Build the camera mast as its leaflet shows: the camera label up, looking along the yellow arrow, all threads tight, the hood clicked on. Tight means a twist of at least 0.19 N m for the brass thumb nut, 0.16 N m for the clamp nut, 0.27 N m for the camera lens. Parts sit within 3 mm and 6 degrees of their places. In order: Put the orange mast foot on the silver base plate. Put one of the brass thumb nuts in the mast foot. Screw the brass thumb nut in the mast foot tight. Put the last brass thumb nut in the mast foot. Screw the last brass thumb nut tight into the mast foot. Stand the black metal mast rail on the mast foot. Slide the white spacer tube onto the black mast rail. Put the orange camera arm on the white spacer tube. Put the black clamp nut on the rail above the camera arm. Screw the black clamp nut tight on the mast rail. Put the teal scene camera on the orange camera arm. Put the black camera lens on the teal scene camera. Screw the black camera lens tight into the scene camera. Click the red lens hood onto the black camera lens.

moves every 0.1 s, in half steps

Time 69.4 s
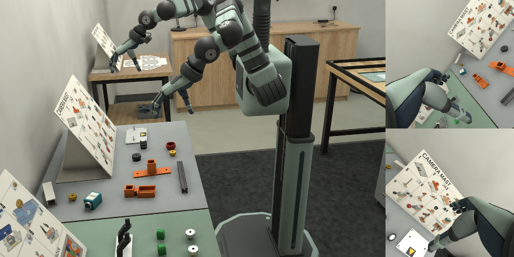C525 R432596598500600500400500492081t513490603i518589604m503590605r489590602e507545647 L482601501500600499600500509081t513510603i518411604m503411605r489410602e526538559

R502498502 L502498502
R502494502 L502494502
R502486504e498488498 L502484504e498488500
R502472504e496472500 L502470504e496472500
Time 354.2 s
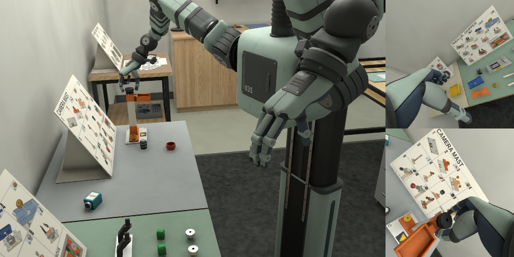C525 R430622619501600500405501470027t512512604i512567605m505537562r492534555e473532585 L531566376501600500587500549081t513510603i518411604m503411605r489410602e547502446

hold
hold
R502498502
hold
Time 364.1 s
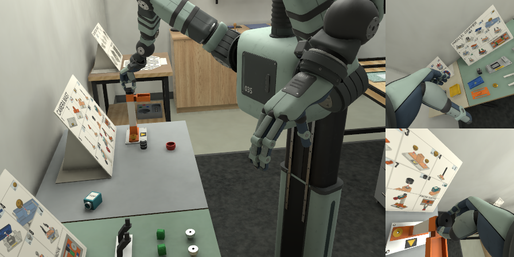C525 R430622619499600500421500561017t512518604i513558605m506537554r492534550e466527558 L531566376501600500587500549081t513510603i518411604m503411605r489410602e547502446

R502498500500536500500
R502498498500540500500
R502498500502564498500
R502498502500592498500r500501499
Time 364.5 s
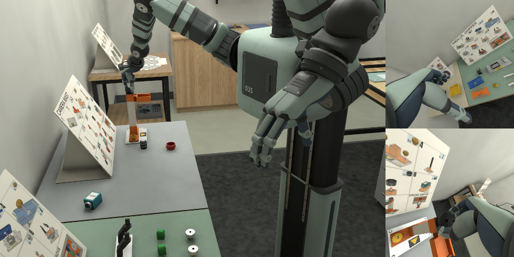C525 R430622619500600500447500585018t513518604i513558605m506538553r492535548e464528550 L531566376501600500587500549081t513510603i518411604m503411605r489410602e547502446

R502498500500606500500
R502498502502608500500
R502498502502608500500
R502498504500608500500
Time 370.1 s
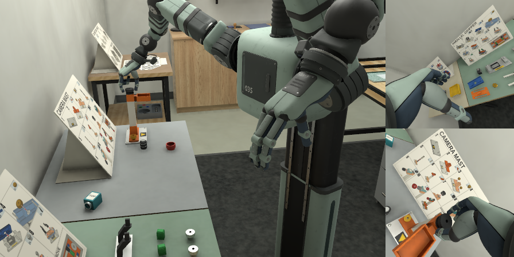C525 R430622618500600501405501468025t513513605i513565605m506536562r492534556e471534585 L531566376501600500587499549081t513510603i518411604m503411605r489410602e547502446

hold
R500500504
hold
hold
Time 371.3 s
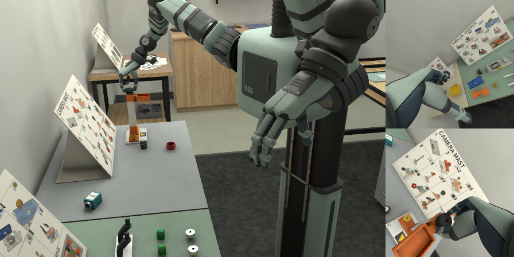C525 R430622619500600500405501468019t513517605i513560605m506536562r492534556e471535585 L531566376501600500587500549081t513510603i518411604m503411605r489410602e547502446

Rt501516496i502487496m500500497
R502498500498506500500t501516496i502485496r500500497
R502498498498540500500t501516496m500500497
R502498498500576502500m500500497r500500498
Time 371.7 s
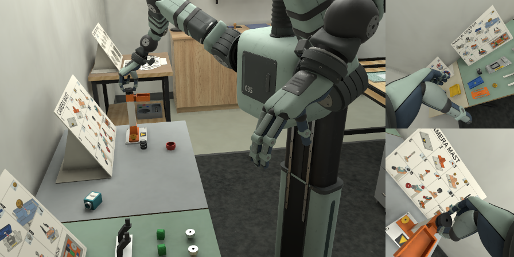C525 R430623619500600499401500488017t512518604i513559605m506537559r492534553e471533583 L531565377501600499587500549081t513510603i518411604m503411605r489410602e547502446

R504498496502592500500r500500498
R504498496500594500500m500500497r500500498
R502498500500596500500
R502498504502594500500t503515496m500500498r500500498
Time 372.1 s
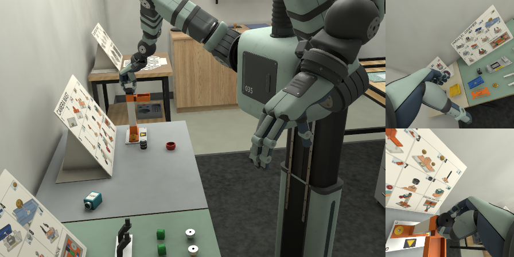C525 R430622619500600499417500556017t511519604i513559605m506537555r492534551e467527563 L531566376501600500587500549081t513510603i518411604m503411605r489410602e547502446

R502498504502576500500m500500498r500500498e480510416
R502498502502558500500
R502498502500538500500t504515497m500501498r500501498
R502498502500524500500
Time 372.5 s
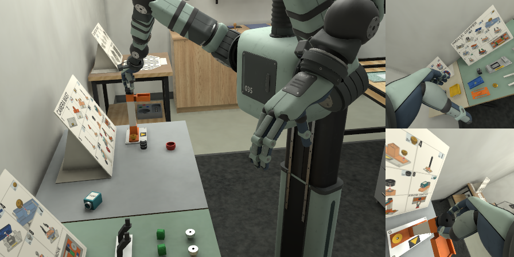C525 R430622619499600500444500583017t512518604i513559605m506537553r492534548e464528551 L531566376501600500587500549081t513510603i518411604m503411605r489410602e547502446

R502498500500518500500
R502498500500516500500
R500498500500516500500r500501499
R502498500500518500500
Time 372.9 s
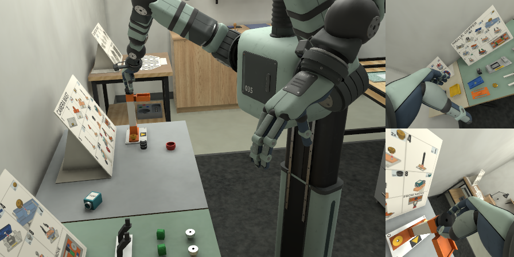C525 R430622619499600500455500589017t513518604i513559605m506538553r492535547e464529548 L531566376501600500587500549081t513510603i518411604m503411605r489410602e547502446

R502498500500518500500
R502498500502516500500
R502498500500516500500
R502498500500516500500
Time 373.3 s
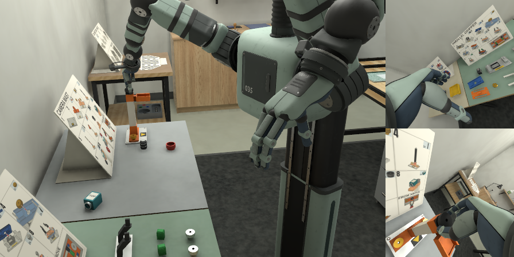C525 R429622619500600500467500594017t513518604i513559605m506538553r492536547e464530546 L531566376501600500587500549081t513510603i518411604m503411605r489410602e547502446

R502498500500516500500
R502498500500518500500
R502498502500530500500
R504498502500542500500
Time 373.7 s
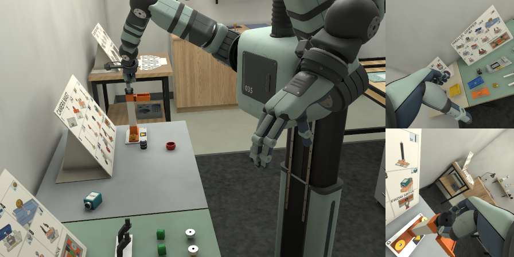C525 R429622619500600500485500599017t513518604i513559605m506538553r492536547e463531545 L531566376501600500587500549081t513510603i518411604m503411605r489410602e547502446

R502498500500536500500
R502498500500524500500
R504498500500518500500
R504498500500516500500
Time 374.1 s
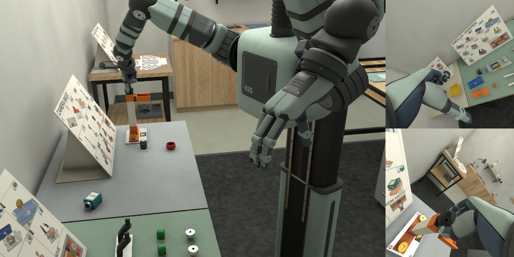C525 R430622619500600500504500600017t513518604i513559605m506538553r492536547e462532545 L531566376501600500587500549081t513510603i518411604m503411605r489410602e547502446

R502498500500516500500
R502498500500518500500
R502498502500530500500
R502498502500540500500
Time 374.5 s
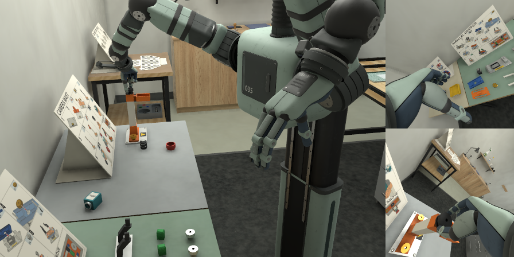C525 R430622619500600500523500597017t513518604i513559605m506538553r492536547e462533547 L531566376501600500587500549081t513510603i518411604m503411605r489410602e547502446

R502498500500534500500
R502498500500524500500
R504498500500518500500
R504498500500516500500
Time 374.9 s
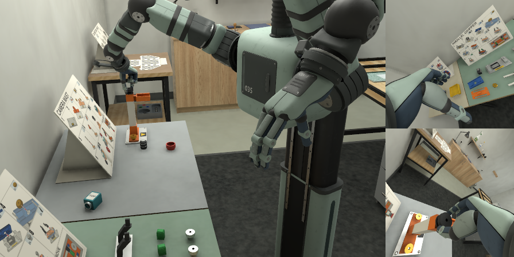C525 R430623620500600500540500592017t513518604i513559605m506538553r492536547e461534549 L531566376501600500587500549081t513510603i518411604m503411605r489410602e547502446

R502498500500516500500
R502498500500520500500
R504498500500530500500
R504498502500540500500
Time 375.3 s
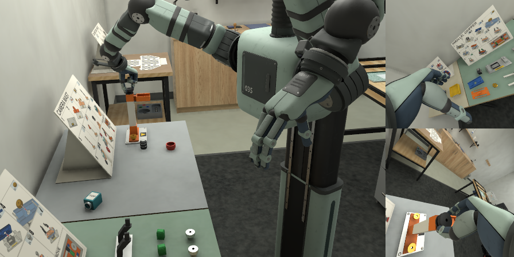C525 R430623619500600500557500582017t513518604i513559605m506538553r492536547e460536552 L531566376501600500587500549081t513510603i518411604m503411605r489410602e547502446

R502496502500536500500
R502498500500524500500
R504498500500518500500
R504496500500516500500
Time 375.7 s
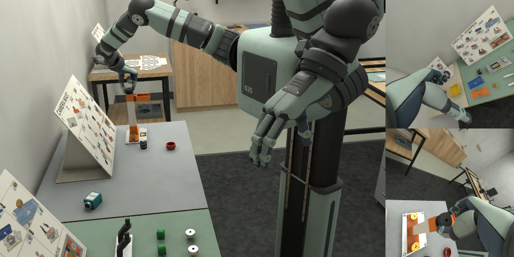C525 R430623620500600500571500570018t513518604i513559605m506538553r492536547e460538556 L531566376501600500587500549081t513510603i518411604m503411605r489410602e547502446

R504498500500516500500
R504498500500518500500
R504498500500530500500
R504498500500542500500
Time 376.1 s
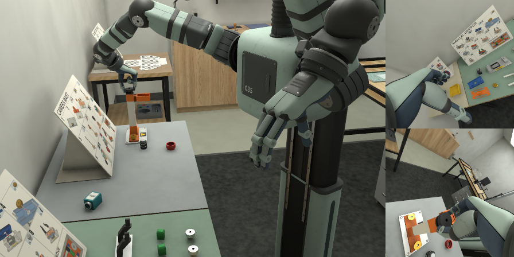C525 R430623620500600500584500555018t513518604i513559605m506538553r492536547e459540560 L531566376501600500587500549081t513510603i518411604m503411605r489410602e547502446

R502498500500536500500
R502498500500524500500
R504496500500516500500
R504496500500516500500
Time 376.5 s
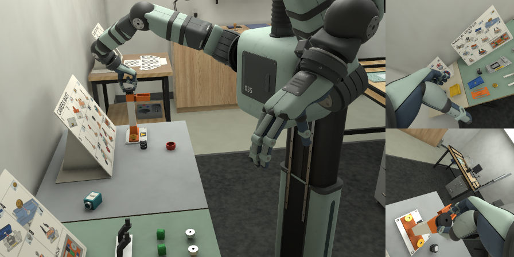C525 R430622620501600500592499539018t513518604i513559605m506538553r492536547e459543565 L531566376501600500587500549081t513510603i518411604m503411605r489410602e547502446

R504498500500516500500
R504498500500516500500
R504498500500518500500
R502498500500496500500
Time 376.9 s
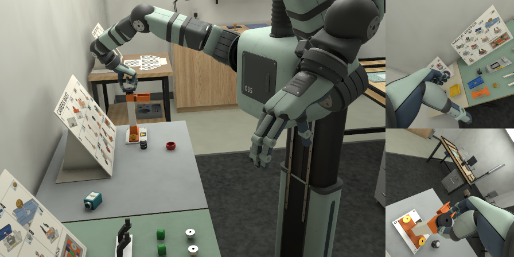C525 R430623620501600500596499529018t511518604i514559605m506538553r492536547e459546568 L531566376501600500587500549081t513510603i518411604m503411605r489410602e547502446

Rt505516496r500501500
hold
hold
R504498500
Rt502510498i500490498
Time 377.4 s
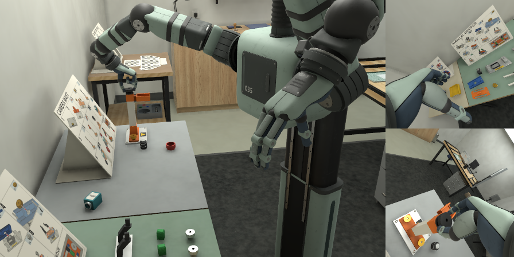C525 R430623620501600500594499534018t513518604i513559605m506538553r492536547e459545567 L531566376501600500587500549081t513510603i518411604m503411605r489410602e547502446

Rt501502500i500498500
Rt500499500i500501500
hold
Rt500499500i500501500
hold
Rt501496500i501504500
Rt501496500
Ri500503500m500500501r500499501
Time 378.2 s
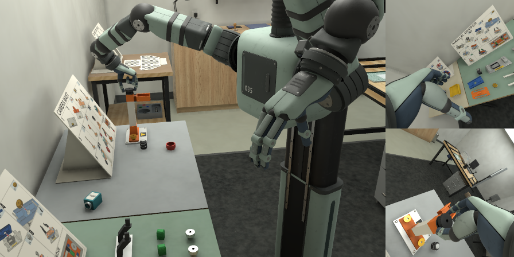C525 R430623620501600500594499534024t513514604i514564605m506538553r492536547e459545567 L531566376501600500587500549081t513510603i518411604m503411605r489410602e547502446

Rm500499505r500499504
Ri499501500m500498506r500497505
Ri499501500m500499506r500498506
Rm500500505
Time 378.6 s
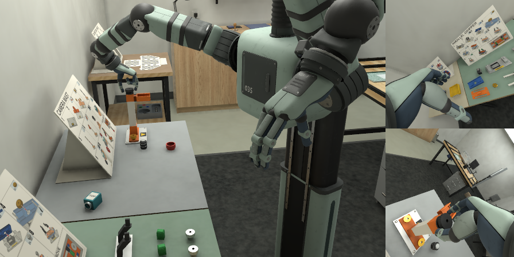C525 R430623620501600500594499534026t513512604i513565605m506536558r492534552e459545567 L531566376501600500587500549081t513510603i518411604m503411605r489410602e547502446

Rr500500503
Rr500500502
Rm500500501
hold
R504496498
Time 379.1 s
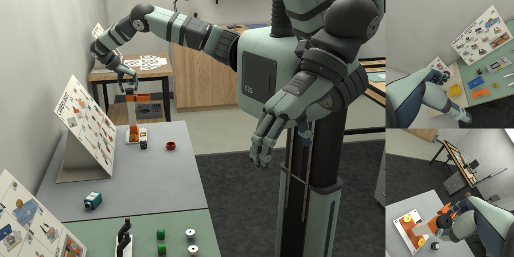C525 R430623620501600500594499534026t513512604i513566605m506536562r492534555e459545567 L531566376501600500587500549081t513510603i518411604m503411605r489410602e547502446

hold
hold
R504498496500500502500
hold
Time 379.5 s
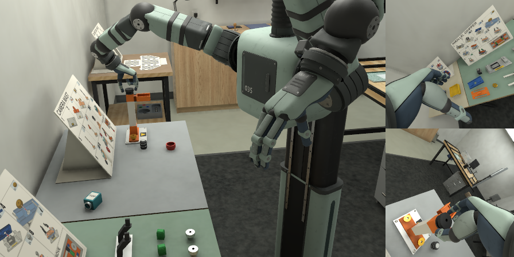C525 R430622619500600500594500534026t513512604i513566605m506536562r492534555e459544566 L531566376501600500587500549081t513510603i518411604m503411605r489410602e547502446

R504496496
hold
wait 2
Rt500504500i500497500
Rt500505500i500495500
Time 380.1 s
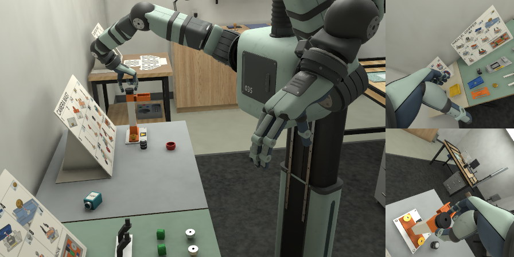C525 R430622619500600500594500534024t513513604i513564605m506536562r492534555e459544566 L531566376501600500587500549081t513510603i518411604m503411605r489410602e547502446

hold
Rt500505500i500495500
Rt499504500i500495500
Rt499500500i500499500
Rt500504499i501495499
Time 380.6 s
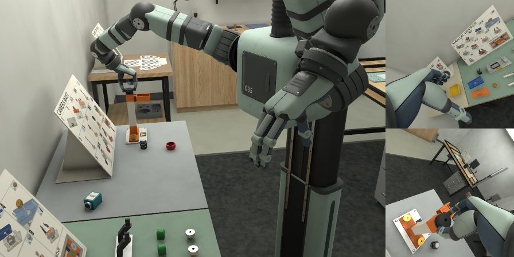C525 R430622619500600500594500534019t513517605i512561606m506536562r492534555e459544566 L531566376501600500587500549081t513510603i518411604m503411605r489410602e547502446

Rt501508498i501491498m500500498r500500498
Rt501512497i501489497m500500497
Rt501511498r500500497
Rt501511498i502488498m500500497
Rm500500497r500500498
Rr500500498
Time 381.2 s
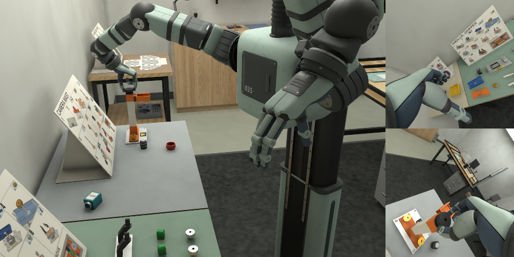C525 R430622619500600500594500534017t513518604i513559605m506536558r492534552e459544566 L531566376501600500587500549081t513510603i518411604m503411605r489410602e547502446

Ri501489497m500500497r500500498
hold
R502500500500502502500t501519495i502482494r500501498
R502500500500506502500t502529490i504473489m500501499
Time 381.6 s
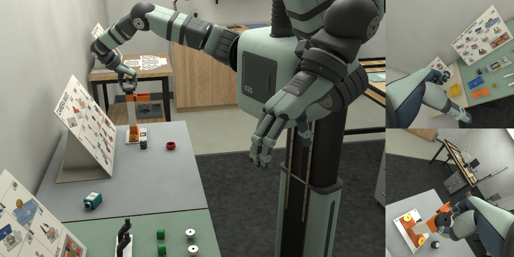C525 R430622619499600500595500532016t513518604i513558605m506536555r492534549e459544566 L531566376501600500587500549081t513510603i518411604m503411605r489410602e547502446

R502498500498514500500t503530489i505472488m500501499r500501498
R502498500498520500500t503530489i504471488
R502500502500524500500m500501499r500501499
R502498502500526500500t505530489
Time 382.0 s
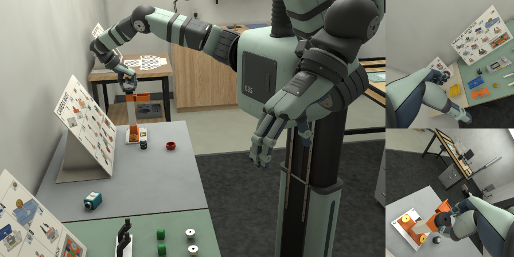C525 R430622619500600500598500517016t510520604i513558605m506538554r492535548e459546570 L531566376501600500587500549081t513510603i518411604m503411605r489410602e547502446

R502498500500526500500
R504498500500528500500
R504498500500526500500
R502498500500522500500
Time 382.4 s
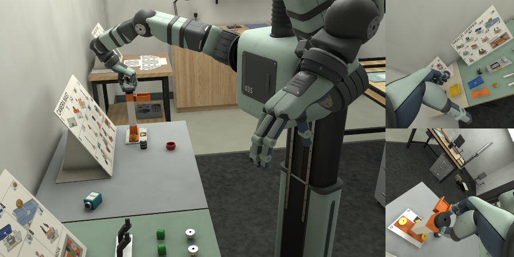C525 R430622619500600500600500498015t508520604i513557605m506538553r492536548e459550574 L531566376501600500587500549081t513510603i518411604m503411605r489410602e547502446

R502498500500516500500t510530489m500500499r500501499
R504498500500510502500
R504498500500508502500
R504498500500506500500t512530489i504473489
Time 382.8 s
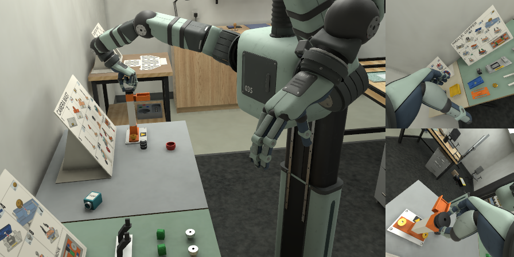C525 R430622619500600500600500491015t508520604i513557605m506538552r492536547e460552576 L531566376501600500587500549081t513510603i518411604m503411605r489410602e547502446

R502498500500506500500
R502498500500506500500
R504498502500506500500
R504498500500500500500
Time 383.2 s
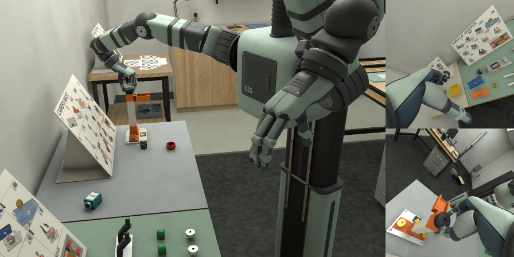C525 R430622619500600500599500488016t510520604i512557605m506538552r492536547e460553577 L531566376501600500587500549081t513510603i518411604m503411605r489410602e547502446

hold
Rt511531488
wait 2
Rt508524492i503479493
Rt503508498i501493498
Rt500499500i500501500
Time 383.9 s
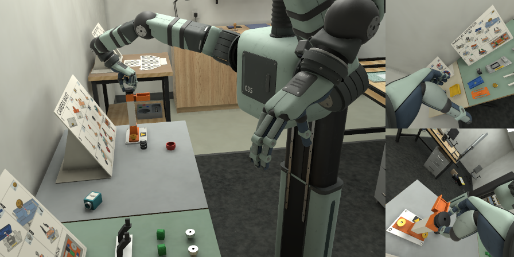C525 R430622619500600500599500489017t510519604i512558605m506538552r492536547e460552576 L531566376501600500587500549081t513510603i518411604m503411605r489410602e547502446

hold
Rt500499500
Rt501499500i500500499
Rt501497500i500502500
Rt502493500i500507500m500499503r500499502
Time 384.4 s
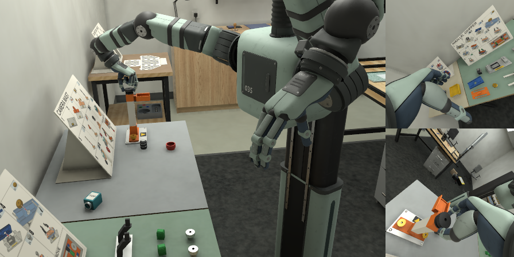C525 R430622619500600500599500489021t510516604i512561605m506538552r492536547e460552576 L531566376501600500587500549081t513510603i518411604m503411605r489410602e547502446

Rt503493500i501509501m500499506r500498505
Rt502497500i500506500m500499507r500498506
Ri500501500m500499506r500498506
Ri500498500m500500504r500499504
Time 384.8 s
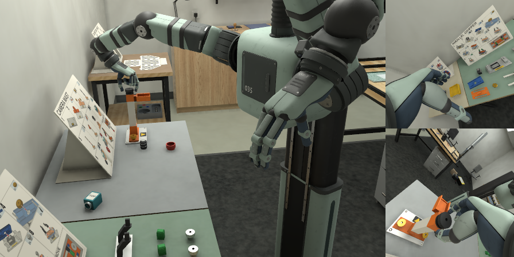C525 R430622619500600500599500489028t512511604i512568605m506536560r492534553e460552576 L531566376501600500587500549081t513510603i518411604m503411605r489410602e547502446

Rr500500503
Rm500500502
Rt500501500
R504492500
R504466500
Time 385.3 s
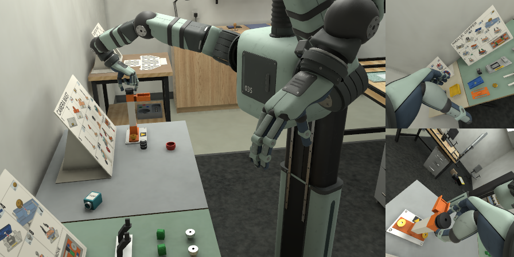C525 R430621619500600500599500489027t512512604i512566605m506536562r492534555e460552576 L531566376501600500587500549081t513510603i518411604m503411605r489410602e547502446

R510436503
R541426519
R570434534
R575454537
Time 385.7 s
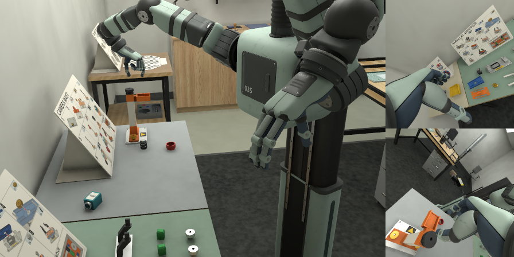C525 R439607624500600500599500489026t512512604i512566605m506536562r492534555e463540575 L531566376501600500587500549081t513510603i518411604m503411605r489410602e547502446

R560472531
R532488516
R511496505
hold
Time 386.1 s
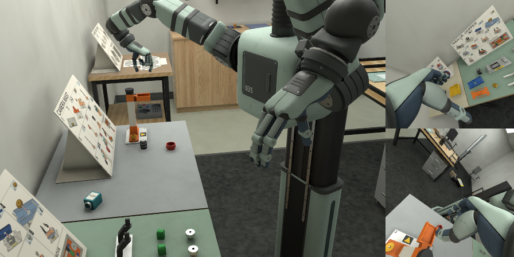C525 R445605628500600500599500489026t512512604i512566605m506536562r492534555e466535576 L531566376501600500587500549081t513510603i518411604m503411605r489410602e547502446

hold
B500500499
B499499493
B497497481
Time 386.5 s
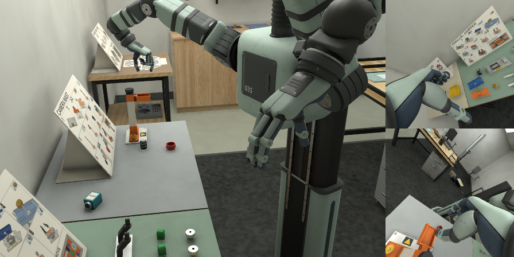C525 R447605629500600500599500487026t512512604i512566605m506536562r492534555e467535577 L529566377501600500588500548081t513510603i518411604m503411605r489410602e546502446

B494494467
B492492455
B490490445
B488489436
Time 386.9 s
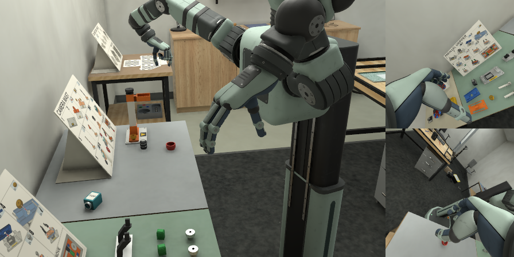C525 R467605651500600500596500473026t512512604i512566605m506536562r492534555e477535594 L512566389501600500594500535081t513510603i518411604m503411605r489410602e540502454

B487488430
B487487427
B487487427
B487488429
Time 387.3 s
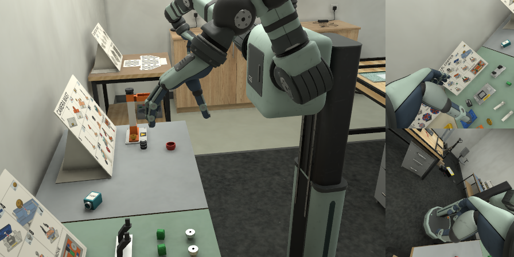C525 R503605678500600500588500452026t512512604i512566605m506536562r492534555e500535619 L489566413501600499599500513081t513510603i518411604m503411605r489410602e530502469

B487489433
B489490442
B491491451
B494493462
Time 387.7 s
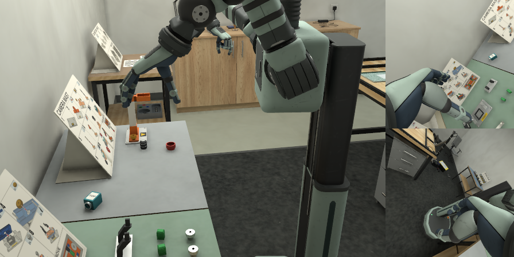C525 R534605692500600500579500438026t512512604i512566605m506536562r492534555e523535636 L476566433500600499600500496081t513510603i518411604m503411605r489410602e526502483

B496496476
B498498489
B501499492
B504498483
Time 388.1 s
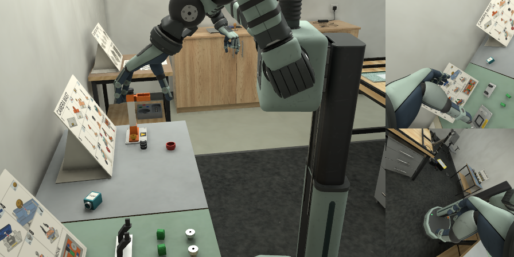C525 R541604695500600500576500435026t512512604i512566605m506536562r492534555e529535640 L472566438500600499600500492081t513510603i518411604m503411605r489410602e524502487

B507497469
B510495456
B512494445
B514493437
